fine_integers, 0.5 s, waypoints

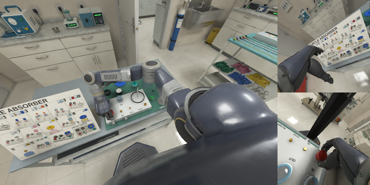R 392 1 90, -1 0 -100, -99 15 1, 39, tips 15 20 125, 24 73 125, 6 73 126, -10 40 66, -21 39 60. L 319 372 309, 0 0 -100, -100 0 0, 96, tips 15 12 123, 21 -106 124, 4 -106 125, -13 -107 122, -28 -104 102. Base. Head -30 54. Camera 97 -34 629, 51 -30 -81, -50 -86 0
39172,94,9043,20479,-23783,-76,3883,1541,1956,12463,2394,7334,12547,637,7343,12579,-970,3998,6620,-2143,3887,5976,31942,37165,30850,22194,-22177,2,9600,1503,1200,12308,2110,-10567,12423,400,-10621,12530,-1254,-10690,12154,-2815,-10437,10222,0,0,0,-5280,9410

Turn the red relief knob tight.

39143,-49,8842,10814,-29498,29,2024,1622,3711,12117,2290,6454,12404,638,6412,12287,-967,3995,6341,-2095,3886,5729,31925,37055,30907,22199,-22189,4,9600,1503,1200,12308,2110,-10567,12423,400,-10621,12530,-1255,-10690,12154,-2815,-10437,10222,-12,-8,1,-5277,9410
